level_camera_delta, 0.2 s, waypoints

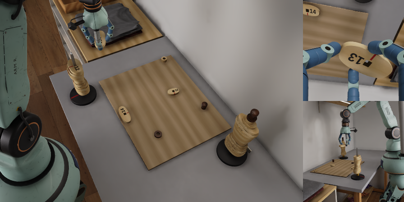R -181 674 792, 2 100 2, -15 -2 99, 46, tips 0 -29 146, 28 16 147, -27 16 147. Base. Camera 961, 2 80 60, 100 -2 0

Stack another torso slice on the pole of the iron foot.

R466482483499481501485t500502500i491498498m509498498
